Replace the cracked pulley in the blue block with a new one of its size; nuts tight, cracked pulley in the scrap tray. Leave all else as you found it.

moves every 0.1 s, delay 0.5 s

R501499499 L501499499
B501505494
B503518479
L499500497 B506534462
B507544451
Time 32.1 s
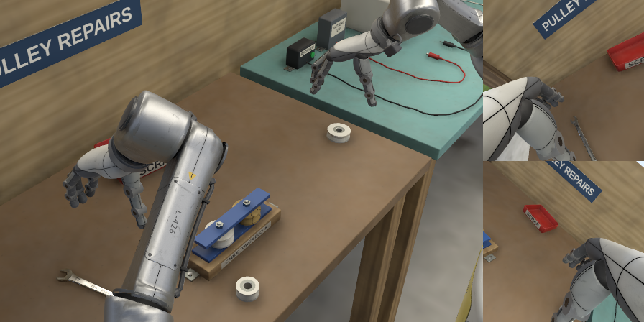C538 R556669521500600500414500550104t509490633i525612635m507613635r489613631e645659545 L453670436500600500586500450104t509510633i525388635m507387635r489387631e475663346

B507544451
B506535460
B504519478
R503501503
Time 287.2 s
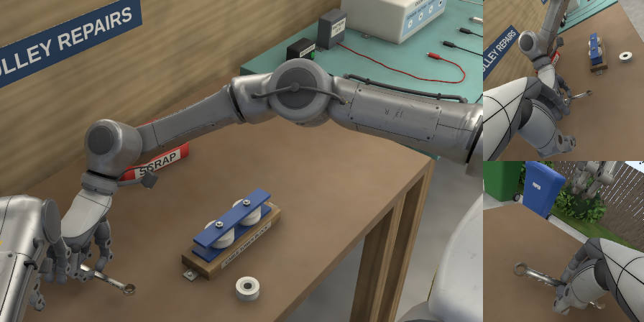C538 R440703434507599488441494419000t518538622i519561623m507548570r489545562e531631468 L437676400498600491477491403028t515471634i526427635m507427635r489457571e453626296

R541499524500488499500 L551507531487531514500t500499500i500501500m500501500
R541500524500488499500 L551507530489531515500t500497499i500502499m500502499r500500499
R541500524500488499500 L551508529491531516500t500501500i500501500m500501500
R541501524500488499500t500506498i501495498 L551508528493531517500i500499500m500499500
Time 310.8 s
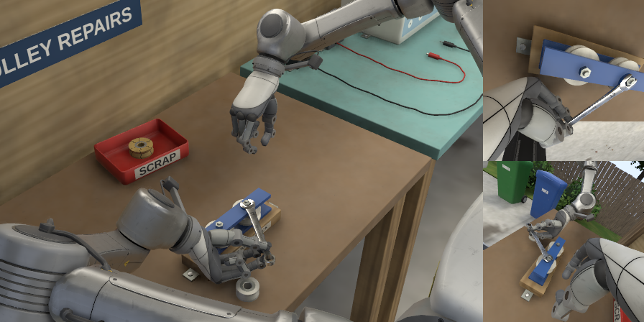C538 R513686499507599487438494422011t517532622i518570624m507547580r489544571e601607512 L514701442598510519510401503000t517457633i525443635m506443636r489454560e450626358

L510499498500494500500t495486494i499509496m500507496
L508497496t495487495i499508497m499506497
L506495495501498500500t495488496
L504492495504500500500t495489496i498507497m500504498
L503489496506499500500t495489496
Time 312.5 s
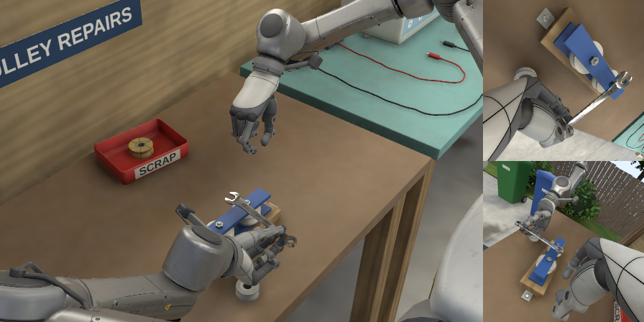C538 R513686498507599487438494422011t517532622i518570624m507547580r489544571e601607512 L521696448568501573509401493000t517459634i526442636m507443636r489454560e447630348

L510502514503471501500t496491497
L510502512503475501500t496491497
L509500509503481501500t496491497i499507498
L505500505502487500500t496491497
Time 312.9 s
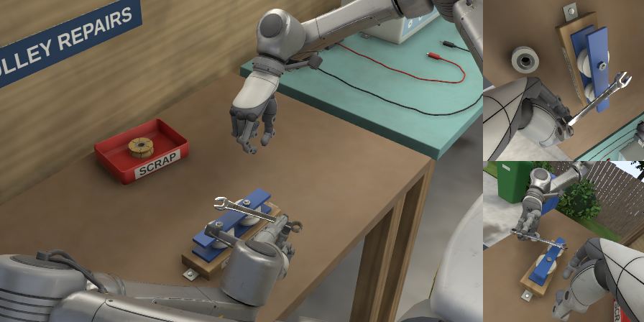C538 R513686498507599487438494422011t517532622i518570624m507547580r489544571e601607512 L523697455532497595510401493000t517459634i526442636m507443636r489454560e451638365

Lt496491497
L501500499500498500500t496491497
Lt496491497
L501499499t496491497
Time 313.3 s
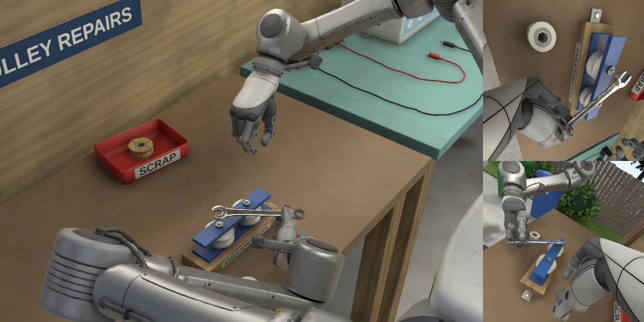C538 R513686499507599487438494422011t517532622i518570624m507547580r489544571e601607512 L526698462495493600514401494000t517459634i526442636m507443636r489454560e461650384

Lt496491497
L501500500499500499500t496491497
L501502501498499497500t496491497
L500502501498498496500t496491497
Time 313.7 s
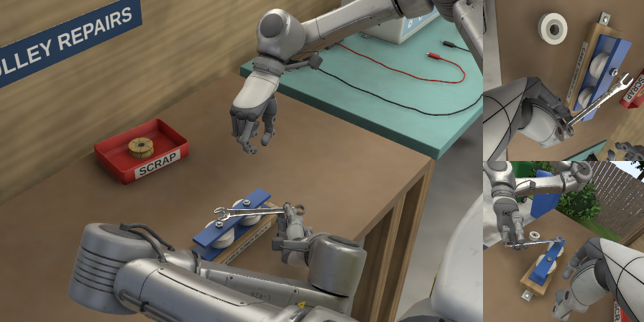C538 R513686498507599487438494422011t517532622i518570624m507547580r489544571e601607512 L526698463487492599515401494000t517459634i526443636m507443636r489454560e464652387

L501503501498499496500t496491497
L501504500t496491497
L500503499500500499500t496491497
L501502497t496491497
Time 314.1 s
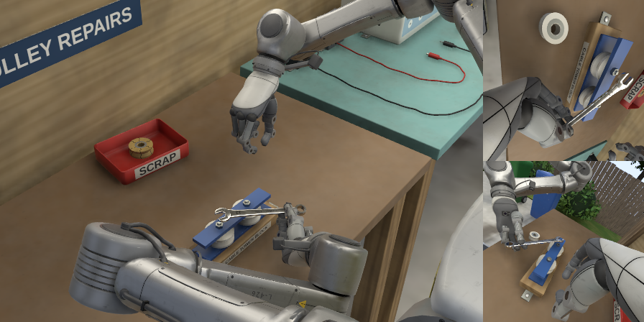C538 R513686498507599487438494422011t517532622i518570624m507547580r489544571e601607512 L526698463486493599513401495000t517459634i526443636m507443636r489454560e464652387

L501502496t496491497
L501502497t496491497
Lt496491497
L500501500t496491497
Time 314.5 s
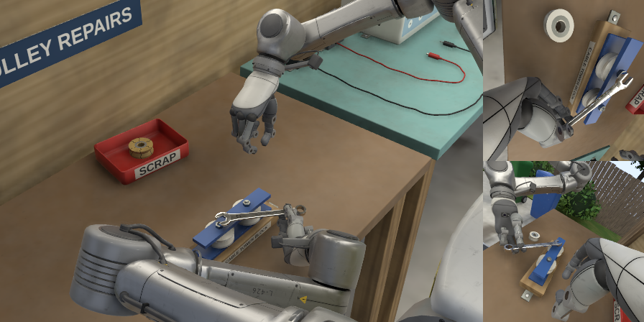C538 R513686498507599487438494422011t517532622i518570624m507547580r489544571e601607512 L526700464485496599509400497000t517459634i526443636m507443636r489454560e464653386

L499501501t497491497
L499501502t497491497
L498501502499500500500t497491497m499504498
L499501501t497491497
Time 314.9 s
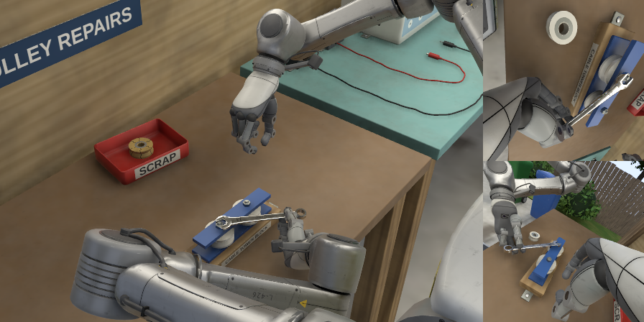C538 R513686498507599487438494422011t517532622i518570624m507547580r489544571e601607512 L527701463485496599508400497000t517459634i526443636m507443636r489454560e464654386

L499499500497500498500t497491497
L500498499495500497500t497491497
L500497498492500495500t497491497
L501495498491500493500t497491497
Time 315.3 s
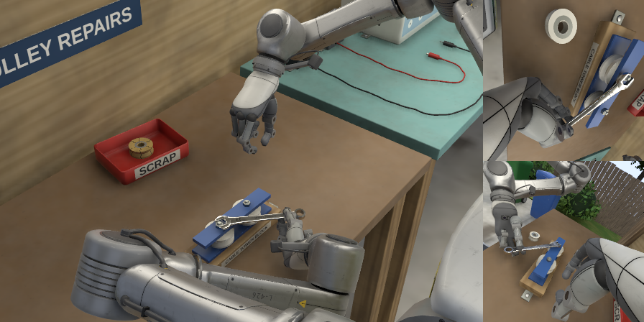C538 R513686498507599487438494422011t517532622i518570624m507547580r489544571e601607512 L526702464484496599509400497000t517459634i526443636m507443636r489454560e464654386

L501494497492500493500t497491497
L501495496494500495500t497490497
L501498496t497490497i498505498
L499500498501500500500t497490497
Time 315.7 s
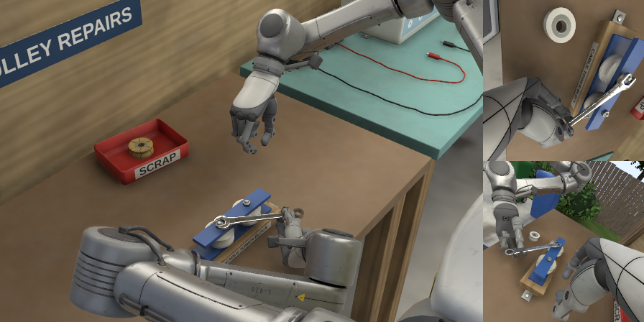C538 R513686498507599487438494422011t517532622i518570624m507547580r489544571e601607512 L526702465484502599505400503000t517459634i526443636m507442636r489454560e463651386

L499501499503500501500t497490497
Lt497491497
L500499498501500501500t497491497
Lt497491497
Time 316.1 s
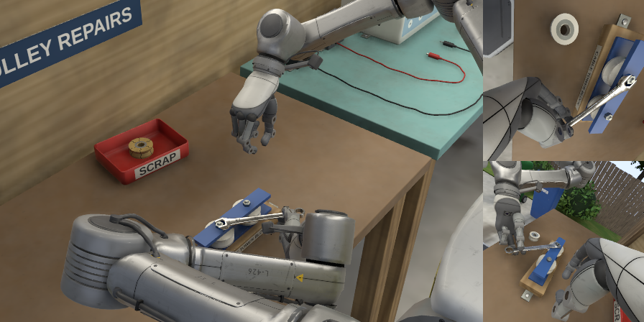C538 R513686498507599487438494422011t517532622i518570624m507547580r489544571e601607512 L526701464485514598497401514000t517459634i526443636m507443636r489454560e462646385

Lt497491497
L500499497500502500500t498483494i498510496m499508496r500500501
L500499493500506500500t500469486i496517493m499514492
L500499488501510500500t503459477i494522489m498520488
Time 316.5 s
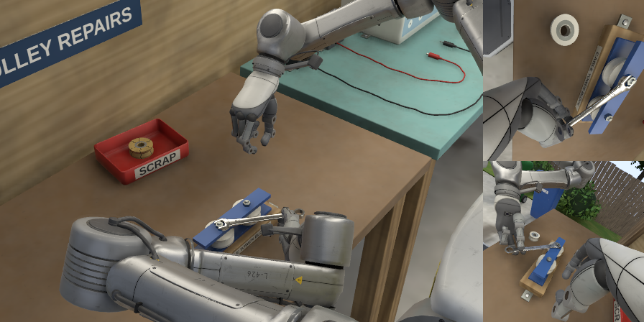C538 R513686498507599487438494422011t517532622i518570624m507547580r489544571e601607512 L526702464485512598498401511000t517459634i525443636m507443636r489454560e462648385

L499500483500513500500t502460477i494522488m497519488
L498499481500515500500t503459477i493523488m496520488r500500499
L497499481500517500500t503460477
L495499480500518500500t503460477
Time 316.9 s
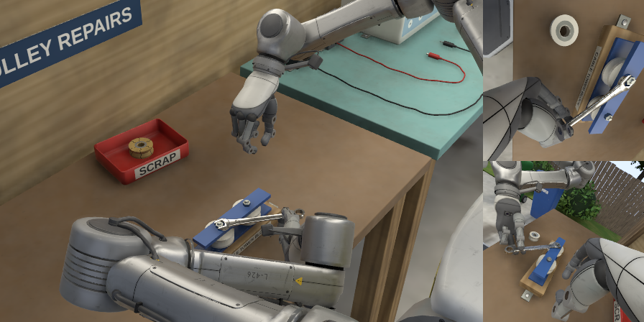C538 R513686498507599487438494422011t517532622i518570624m507547580r489544571e601607512 L526702463487512598498401511000t517458634i526443636m507443636r489454561e460647383

L494499480500518500500t503460477
L493499480500517500500t503460477
L492499480500518500500t503460477
L491499481501518500500t503460477
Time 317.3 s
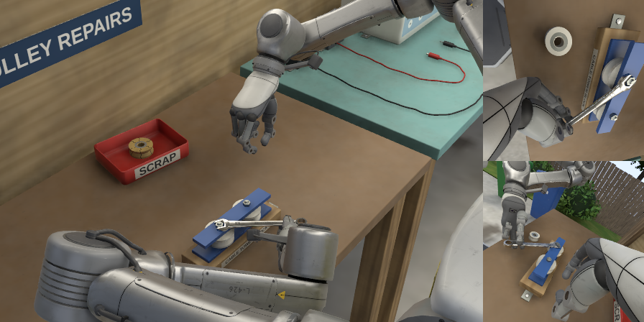C538 R513686498507599487438494422011t517532622i518570624m507547580r489544571e601607512 L526702457506511599501401511000t517457634i527444636m507443635r489454561e454644371

L489499482501518500500t503460477
L488499483500518500500t503460477
L488499484500517501500t503460477
L487499485500517501500t503460477
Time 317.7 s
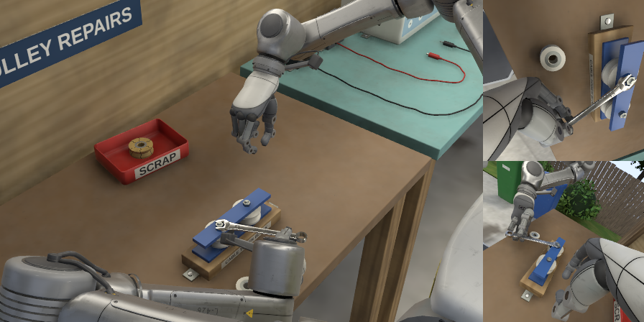C538 R513686498507599487438494422011t517532622i518570624m507547580r489544571e601607512 L525702449531511594503401511000t517457634i527444636m507443635r489454560e448637355

L485499485500518500500t503460477
L484499486500518500500t503460477
L484499487500517500500t503460477
L483500489500517500500t503460477
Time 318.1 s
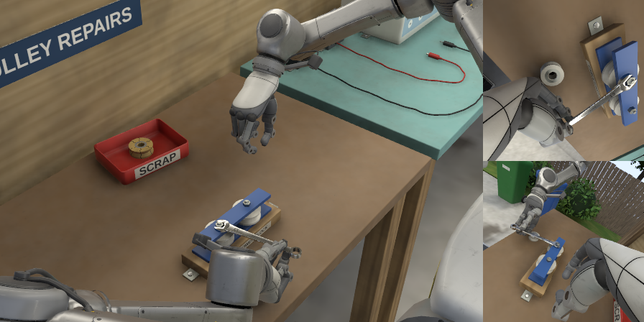C538 R513686498507599487438494422011t517532622i518570624m507547580r489544571e601607512 L521701441555511583505401509000t517457634i527444636m507443635r489454560e447628344

L482500490500517501500t503460477
L481499491500518501500t503460477
L481499492500518500500t503460477
L481499493501517500500t503460477i492524488
